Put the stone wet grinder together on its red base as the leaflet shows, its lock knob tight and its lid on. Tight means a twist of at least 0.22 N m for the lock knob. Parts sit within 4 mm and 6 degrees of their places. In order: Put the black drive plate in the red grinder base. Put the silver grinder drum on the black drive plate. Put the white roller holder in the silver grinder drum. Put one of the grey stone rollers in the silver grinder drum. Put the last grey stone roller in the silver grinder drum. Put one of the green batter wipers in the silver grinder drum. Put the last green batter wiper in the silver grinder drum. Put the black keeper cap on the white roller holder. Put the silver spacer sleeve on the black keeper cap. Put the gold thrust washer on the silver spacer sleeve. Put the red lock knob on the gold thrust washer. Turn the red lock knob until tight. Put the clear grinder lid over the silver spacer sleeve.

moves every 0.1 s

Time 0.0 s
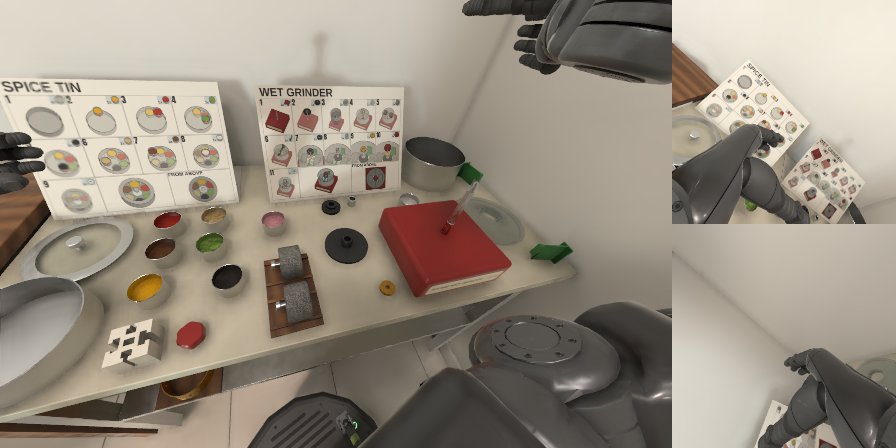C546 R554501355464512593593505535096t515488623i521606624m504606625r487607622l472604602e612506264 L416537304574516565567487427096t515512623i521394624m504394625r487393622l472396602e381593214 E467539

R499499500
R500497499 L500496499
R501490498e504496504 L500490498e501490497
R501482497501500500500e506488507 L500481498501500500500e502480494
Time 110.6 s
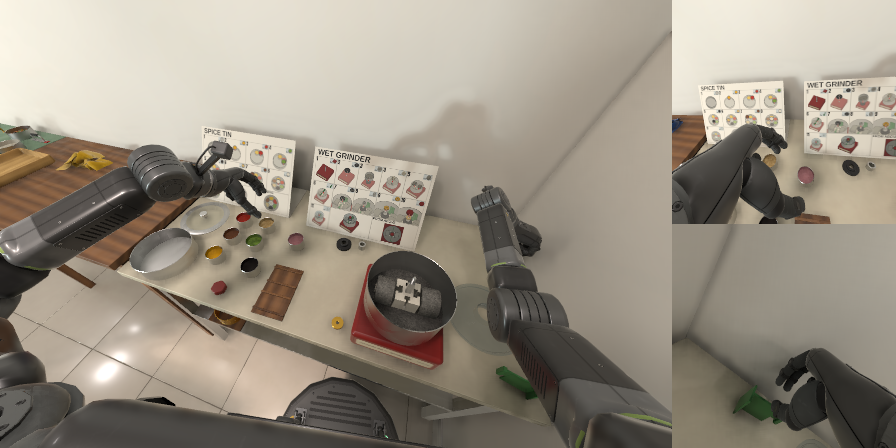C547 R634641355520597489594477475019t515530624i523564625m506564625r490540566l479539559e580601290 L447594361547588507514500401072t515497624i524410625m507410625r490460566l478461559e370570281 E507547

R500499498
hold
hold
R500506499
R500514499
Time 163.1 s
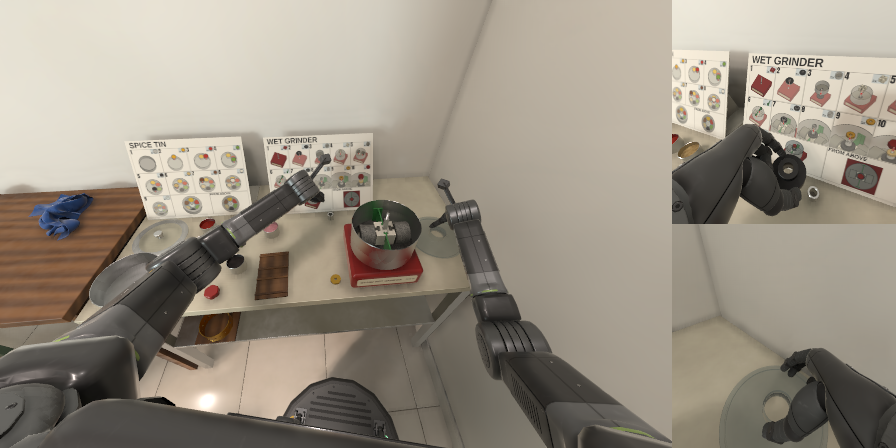C547 R591643389481589542592501540076t515501625i524592626m506592626r490540566l478539560e576613280 L479627407540584537568500427031t515486624i514422625m506456565r490459557l479460552e423594312 E507547

L519443485500514500500m500499498r499499499l500499499e490481508
L526449479500515500500
L533458473500515500500
L539468468500515500500t501482498r500498499l500499499
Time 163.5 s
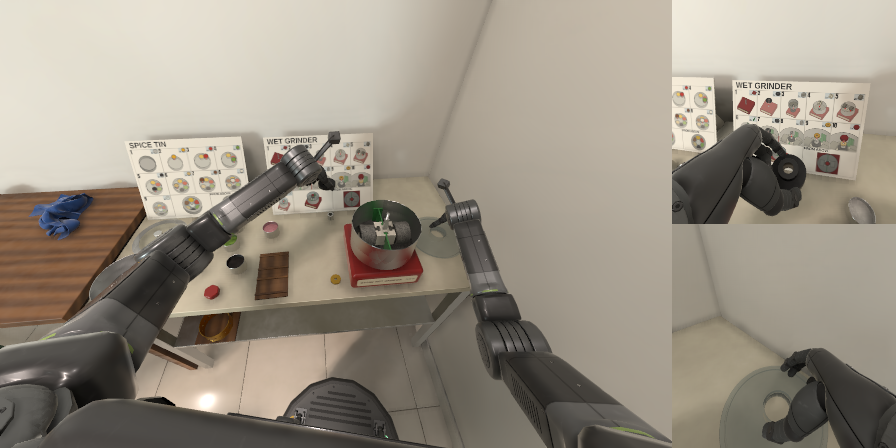C547 R592643389481589542592500540076t515501625i524592626m506592626r490540566l478539560e576613280 L490606397547584528551501414032t515486624i514422625m506455563r490459557l478459551e420588314 E507547

L544478465500514499500
L546487463499514500500e513499504
L547494463499513500500e516500504
L547498463500513500500e518502503
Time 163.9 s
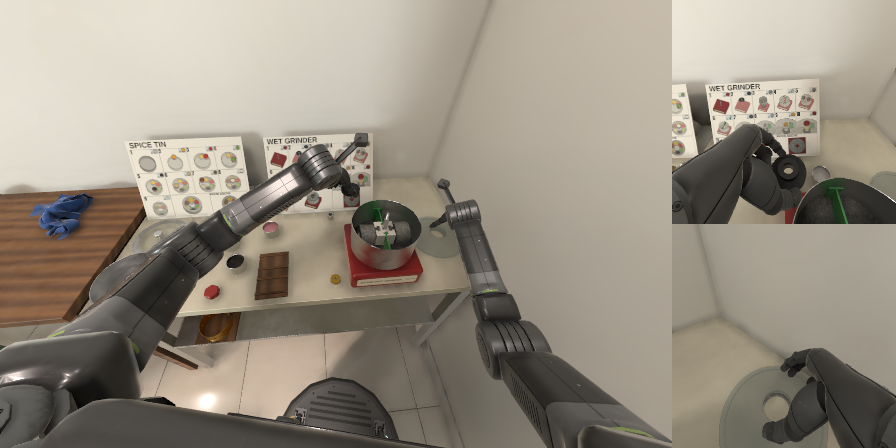C547 R591643389481589542592501540076t515501625i524592626m506592626r490540566l478539560e576613280 L509601383551584519534500406032t515486625i514422625m506455563r490457556l478458551e425588316 E507547

L547500463500512499500e521505501
L545500463500511499500e523505501
L542501465500511500500e523504501
L535502471500509500500
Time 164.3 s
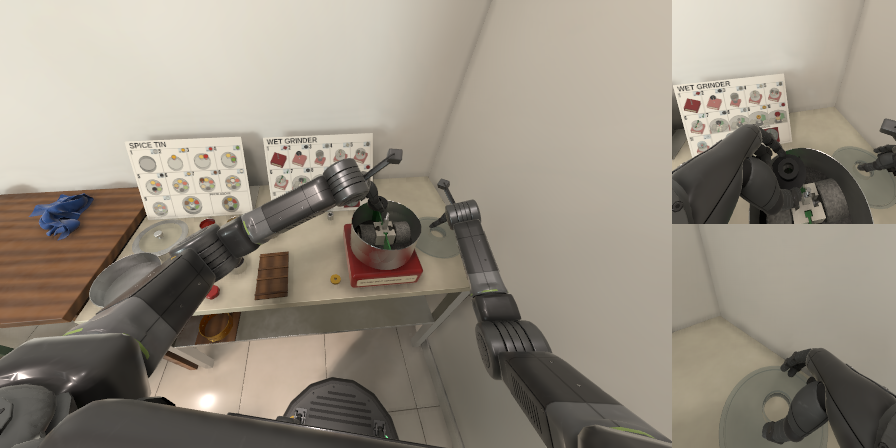C547 R591643389481589542592501540076t515501625i524592626m506592626r490540566l478539560e576613280 L526602369553584511519500402032t515486625i514422625m506455563r490457556l478458551e433590316 E507547

L525504480500507500500
L513503488
L504502495
hold
